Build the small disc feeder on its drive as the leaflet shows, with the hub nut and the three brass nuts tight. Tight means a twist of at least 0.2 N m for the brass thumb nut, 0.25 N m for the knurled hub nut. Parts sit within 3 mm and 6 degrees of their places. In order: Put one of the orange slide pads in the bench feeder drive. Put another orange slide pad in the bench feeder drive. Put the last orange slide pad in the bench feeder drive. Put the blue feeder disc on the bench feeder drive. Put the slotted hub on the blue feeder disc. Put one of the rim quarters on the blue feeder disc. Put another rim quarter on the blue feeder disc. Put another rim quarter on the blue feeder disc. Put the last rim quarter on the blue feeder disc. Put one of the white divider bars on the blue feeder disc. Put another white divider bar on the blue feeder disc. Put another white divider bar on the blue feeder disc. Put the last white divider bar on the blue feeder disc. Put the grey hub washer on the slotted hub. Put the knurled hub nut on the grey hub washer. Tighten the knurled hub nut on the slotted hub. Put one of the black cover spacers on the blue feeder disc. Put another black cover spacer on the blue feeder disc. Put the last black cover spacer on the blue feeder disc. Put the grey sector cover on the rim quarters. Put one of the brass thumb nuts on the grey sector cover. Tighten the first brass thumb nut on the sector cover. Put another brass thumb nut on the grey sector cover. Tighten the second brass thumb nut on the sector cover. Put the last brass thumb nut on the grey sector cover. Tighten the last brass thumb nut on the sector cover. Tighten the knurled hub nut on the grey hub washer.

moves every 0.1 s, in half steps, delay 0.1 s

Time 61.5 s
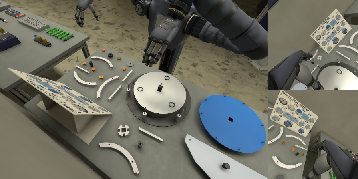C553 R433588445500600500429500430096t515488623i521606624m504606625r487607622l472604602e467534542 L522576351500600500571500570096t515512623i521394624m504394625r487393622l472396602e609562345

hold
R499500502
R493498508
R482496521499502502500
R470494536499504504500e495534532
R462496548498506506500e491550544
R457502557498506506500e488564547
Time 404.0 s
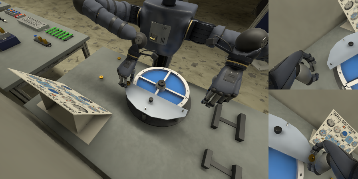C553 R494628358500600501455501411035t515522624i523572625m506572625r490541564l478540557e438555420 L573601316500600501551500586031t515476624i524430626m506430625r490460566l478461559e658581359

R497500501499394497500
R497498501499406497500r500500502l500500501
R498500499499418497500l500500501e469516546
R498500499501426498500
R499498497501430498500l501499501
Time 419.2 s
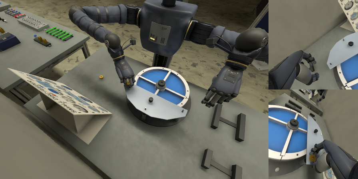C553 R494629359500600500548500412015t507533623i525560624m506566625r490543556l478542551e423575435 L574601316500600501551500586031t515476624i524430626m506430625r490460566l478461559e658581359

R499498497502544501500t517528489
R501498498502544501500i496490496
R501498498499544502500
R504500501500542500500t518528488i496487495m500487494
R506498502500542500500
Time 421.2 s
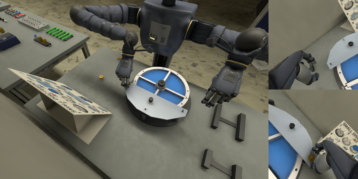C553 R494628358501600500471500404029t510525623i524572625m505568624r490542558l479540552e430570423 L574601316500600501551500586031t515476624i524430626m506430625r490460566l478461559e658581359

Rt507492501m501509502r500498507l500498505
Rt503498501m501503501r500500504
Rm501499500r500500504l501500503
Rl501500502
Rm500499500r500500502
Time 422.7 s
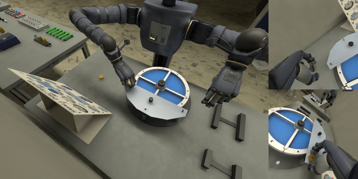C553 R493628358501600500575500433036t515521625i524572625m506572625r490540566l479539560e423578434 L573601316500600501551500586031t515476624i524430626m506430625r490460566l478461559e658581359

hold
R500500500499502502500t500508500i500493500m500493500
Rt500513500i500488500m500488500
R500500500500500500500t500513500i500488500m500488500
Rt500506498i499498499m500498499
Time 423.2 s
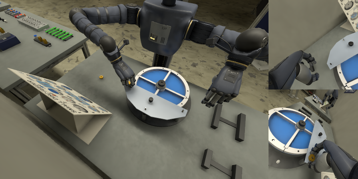C553 R494628358500600500574500433019t515529625i524564626m506564626r490540566l479539560e423578434 L574601316500600501551500586031t515476624i524430626m506430625r490460566l478461559e658581359

Rt502516494i498494497m499495496r500500497l500501498
Rt503526489i498489495m499490494l501500497
Rt503527488i498487495m499488494r500500497l501501497
R500498500t503528488i498485495m500486494r500500497l501501497 L500500500
Rt503527489r500500497
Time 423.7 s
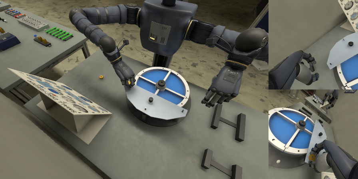C553 R493629358500600500575500433017t515532623i524564625m506564624r490540562l479540556e423578434 L573601316500600501551500586031t515476624i524430626m506430625r490460566l478461559e658581359

Rr500500497l500500498
Rr500500497l500500498
hold
Rr500501498l500501498
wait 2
Rm499487495r499501499l500501499
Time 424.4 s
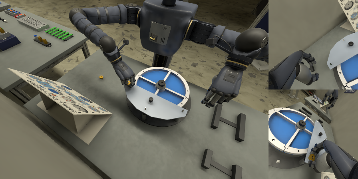C553 R493629358500600500574500433017t515532624i524563625m505564625r490542557l478542551e423578434 L573601315500600501551500586031t515476624i524430626m506430625r490460566l478461559e658581359

R501496503
hold
Rr500501499
hold
R500496500500502500500
R502496501500514500500
R503496503500528500500
R503496503500536500500
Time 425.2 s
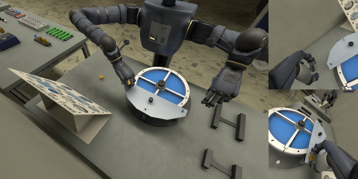C553 R494629358500600500567500426016t513532624i524563625m505564625r490542556l478542551e423576435 L573601315500600501551500586031t515476624i524430626m506430625r490460566l478461559e658581359

R504498501500538500500
R504496501500538500500t507528489m500485493r500501499
R504496501500538500500
R504498501500538500500t511528489i497488496
R502498501500538500500
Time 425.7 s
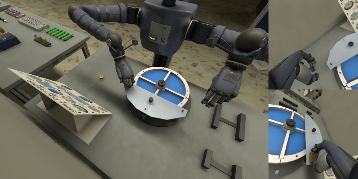C553 R494629359501600500538500407016t507532623i524560624m506565625r490543556l478542551e424573434 L573601315500600501551500586031t515476624i524430626m506430625r490460566l478461559e658581359

R502496501500538500500t515528489m499483493
R500496500499538502500t517528489e513484481
R499498497499538502500
R497498497500538500500
R494498498502526501500t502526489i498490496m499478490
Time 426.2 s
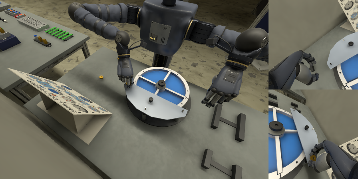C553 R496628358501600499509499400006t523540622i523556623m506566626r490543556l478542551e427570429 L574601316500600501551500586031t515476624i524430626m506430625r490460566l478461559e658581359

Rt495514494m499483493
hold
Rt494511495i499491497
Rt496508497m499485494
R489500507t494501500i500497499m500490496r500499502l500499501
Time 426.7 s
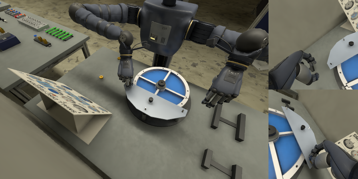C553 R496628358500600500501500400000t525549619i523556624m506563626r490543556l478542551e427570428 L574601315500600501551500586031t515476624i524430626m506430625r490460566l478461559e658581359

R487502506500502500500t491486504i501507501m500500498r500499503l500500503
R487502506t490474505i501513501m501508499r500499506l501498504
R487502508502502501500t489471506i501515502m500510500r500499505l501498507
Rt487468506r500499503
R490508503502502501500t488476501i500504500m500503500r500500502
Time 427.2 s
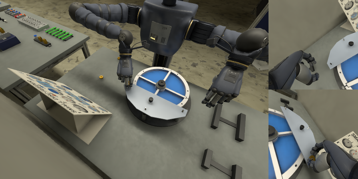C553 R494628359500600500499500400039t514519625i524572626m506573626r490541562l479539559e427570429 L573601316500600500551500586031t515476624i524430626m506430625r490460566l478461559e658581359

Rt497495500r500500502
Rt501504500
Rt503507500r500500502 L504500501
Rt502505500
Rr500499501
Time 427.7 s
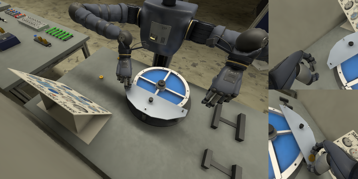C553 R494628358500600500499500400037t514520624i524572625m506573625r490541565l479539559e427570429 L574601316500600500551500586031t515476624i524430626m506430625r490460566l478461559e658581359

Rr500499501 L498500499
hold
hold
R500502500
hold
hold
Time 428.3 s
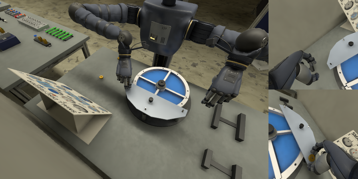C553 R494629358500600500499500400036t515521625i524572625m506573625r490540566l479539559e427570429 L574601316500600501551500586031t515476624i524430626m506430625r490460566l478461559e658581359

hold
Rt500508500i500493500m500493500
Rt500512500i500489500m500488500
Rt500512500i500489500m500488500
Rt501503499i500499500m500499500
Rt502513495i499496498m500496497r500501498l500500499
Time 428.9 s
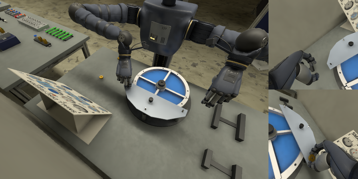C553 R494628358500600500499500400021t515529625i524564626m506565626r490540566l479539559e427570429 L574601316500600501551500586031t515476624i524430626m506430625r490460566l478461559e658581359

Rt503525490i498490496m499490494r500500497l500500497
Rt503529488i498487495m499487493
R500498500t501521493i498490497m500490496r500500497l501501497
R500498500500502500500t501518494i498491497m500492497r500500497
Rr500500497l501501498
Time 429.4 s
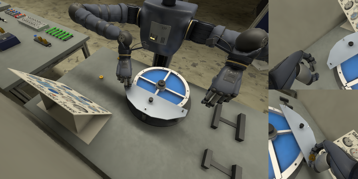C553 R494629358500600500498500400018t516531624i524564625m506564624r491540561l479540555e427570429 L574601316500600501551500586031t515476624i524430626m506430625r490460566l478461559e658581359

Rt501521492i498490497m500491496r500500497l500500498
Rl500500498
R500498500r499501497l500500498
Rl500501498
hold
hold
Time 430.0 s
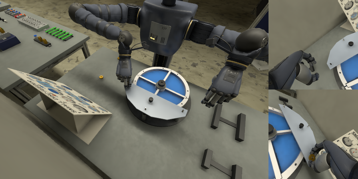C553 R494629358500600500498500400018t515531624i523564625m506564624r490542556l478542551e427570429 L574601316500600501551500586031t515476624i524430626m506430625r490460566l478461559e658581359

Rr500502499l500501499
hold
R500496500
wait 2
R500496500500514500500t500522492i499488496m499490496
R502496501500530500500t501525490i498487495m499488495
R503496499500536500500t502526489i498486495e520486473
R503496499499536502500t503528489i498485495m500485494
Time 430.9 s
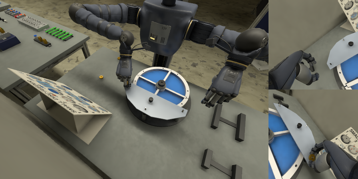C553 R494629358501600500484500401017t513532623i524563625m506565625r490543556l478542551e429569425 L574601316500600501551500586031t515476624i524430626m506430625r490460566l478461559e658581359

R501496498499538502500t505528489i498486496
R501496498500538500500
R500496500500538500500t509528489i497489496
R500496500500534500500
R500496500500522500500t512528489
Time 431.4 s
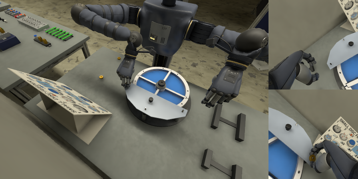C553 R495629358500600500451500413016t508532623i524560625m507565625r490543556l478542551e436568417 L574601315500600501551500586031t515476624i524430626m506430625r490460566l478461559e658581359

Rt514528489m498484493
hold
Rt516529489
R497496501499504502500
R497496501500516500500t517529488i497489496
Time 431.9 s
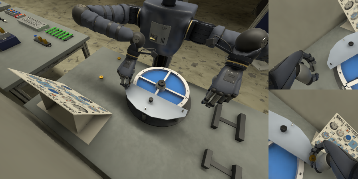C553 R495629358500600500446500416015t507532623i524560624m505565625r490543556l478542551e436568416 L574601316500600501551500586031t515476624i524430626m506430625r490460566l478461559e658581359

R498496499500528500500e519488481
R500496500500522500500
Rt518529488i497488495
R500498500500504500500
hold
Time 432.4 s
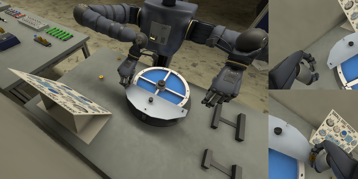C553 R495629358500600499436500424015t508532623i525561624m505564625r490543556l478542551e439567414 L574601316500600501551500586031t515476624i524430626m506430625r490460566l478461559e658581359

Rt519529487
Rt513523492i497491497m500488495
R497498501t505508498i499497499m500496498
R495498502t500499500i500501500m500501500
R497498503502504501500t500498500i500502500m500502500
Rt501497500i500503500m500503500
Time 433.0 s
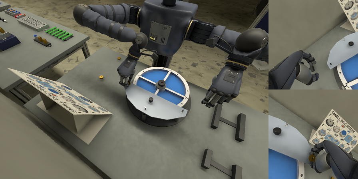C553 R494628358500600500435500424020t507530623i525564625m505565625r490543556l478542551e439566414 L574601316500600501551500586031t515476624i524430626m506430625r490460566l478461559e658581359

Rt501496500i500503500m500505500
R500500500500502500500t504491500i500509500m501507500r500500503l500498503
Rt505493501i499508500m501504500r500499504l500499503
Rt505496501i499504500r500498507l501498505
R499500502m501500500r500499504l500499503
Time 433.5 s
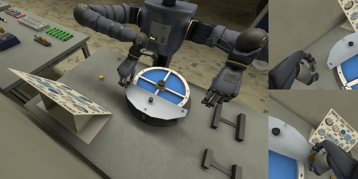C553 R494628358500600500434500425036t512521624i524573625m506572625r490541561l478541554e439566413 L574601316500600501551500586031t515476624i524430626m506430625r490460566l478461559e658581359

Rt502500500r500501503
Rr500500502l500500502
Rt501500500r500500502
hold
R500502500r500499501l501500502
Rr500499501
Rr500499501
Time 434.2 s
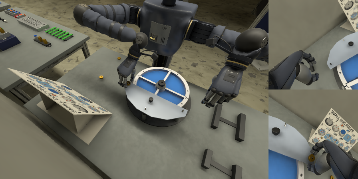C553 R494629358500600500434500425036t515521624i524572625m506572625r490540566l479540559e439567413 L574601316500600501551500586031t515476624i524430626m506430625r490460566l478461559e658581359

Rl500499501
hold
R499484502 L492494512500504500500
R499458502 L476484532500512500500
R492432506 L458482553498518499500
R483416511 L445490574500524500500
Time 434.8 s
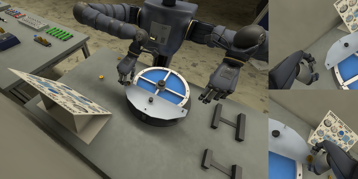C553 R493618359500600500434500425036t515521624i524572625m506572625r490540566l478539560e439563415 L567598324500600500559500580031t515476624i524430626m506430625r490460566l478461559e657580357

R469414523 L437498584500528500500t500503500i500498499m500497500
R450424534e467464565 L434500585500528500500
R436442543 L432500585500528500500i500498500
R425460550 L431498584500528500500e448468461
R420476555 L429500583502528501500e440464460
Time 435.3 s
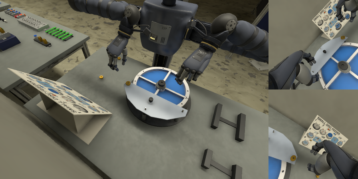C553 R479602368500600500434500425036t515521624i524572625m506572625r490540566l478539560e429556433 L551598344500600499577500564036t515479624i524427625m506428625r490460566l478461559e646574348

R419488557 L429500581502528501500
R417494556 L429500581502528501500
R417498556 L431500582500528500500
R416500558e476530606 L432500585500528500500
R418500558e483530609 L434498585502528501500
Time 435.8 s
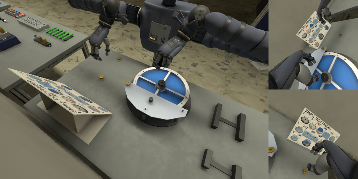C553 R454601385500600500434500425036t515521624i524572625m506572625r490540566l478539560e418564461 L530598369501600500592500539036t515479624i524427625m506428625r490460566l478461559e623564337

R418500558 L437498588502528501500
R419500557 L441500590501526503500
R417500556 L441500590499526502500e392464499
R417500556 L442500588500528500500e394464507
R427500553500502500500 L441500590500528500500
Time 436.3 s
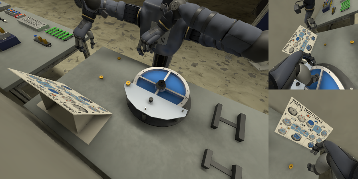C553 R432601400500600500434500425036t515521624i524572625m506572625r490540566l478539560e418574489 L513598393501600500599499515036t515479624i524427625m506428625r490460566l478461559e594554335

R441500541 L439500589502528501500
R459500528 L438500586502528501500
R476500515 L437500584501528503500
R489500507 L437500584501528503500
R494498504 L436500586502528501500e408494544
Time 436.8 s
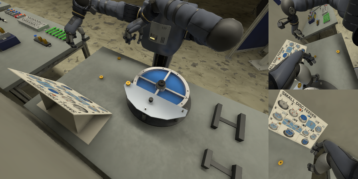C553 R424601405500600500433500426036t515521624i524572625m506572625r490540566l478539560e421579498 L496598416500600500599500488036t515479624i524427625m506427625r490460566l478461559e565550342

L437504584500528500500
R500500500 L437510584499528502500e423490556
L440526581501528503500e440472564
L445546572501526503500e451464568
L454566560501526503500e452486558
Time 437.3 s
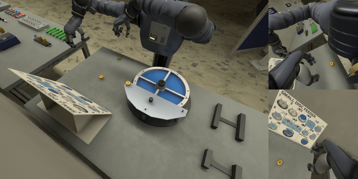C553 R423601405500600500433500426036t515521624i524572625m506572625r490540566l478539560e421579498 L481604436501600500594499465036t515479624i524427625m506427625r490460566l478461559e545545359

L462582548502528501500
L469592536502528501500e444566514
L476600526501528503500e449594499
L486604516501528503500e458624487
L492606510500528500500e471642479
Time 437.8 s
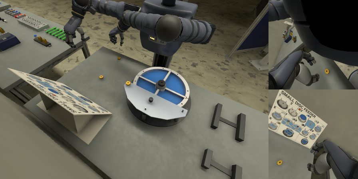C553 R423601405500600500433500426036t515521624i524572625m506572625r490540566l478539560e421579498 L473629446500600500581500442036t515479624i524427625m506427625r490460566l478461559e531564362

L494596506500524500500e484642484
Re500500500 L497578503499518502500e496620492
L499554502499514502500e505586493
L502532501500508500500e505556498
L502518501500504500500e505536498
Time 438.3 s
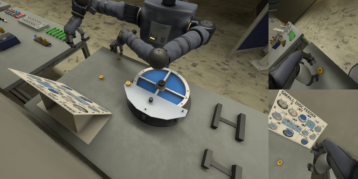C553 R423601405500600500433500426036t515521624i524572625m506572625r490540566l478539560e421579498 L472648447500600500571500429036t515479624i524427625m506427625r490460566l478461559e529592361

Le505526498
hold
L500500500
R500500500
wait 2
L500494500500492500500e502516501
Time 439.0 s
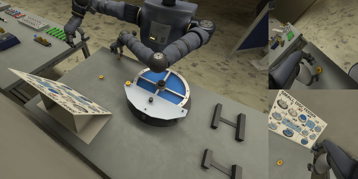C553 R423601405500600500433500426036t515521624i524572625m506572625r490540566l478539560e421579498 L472649447500600500571500429036t515479624i524427625m506427625r490460566l478461559e529596361

L502490501500484500500e503532503
L502492501500478500500e504542506
L501494503500474500500e502544511
L499502502500476500500e502538513
L499506502500482500500e503532510
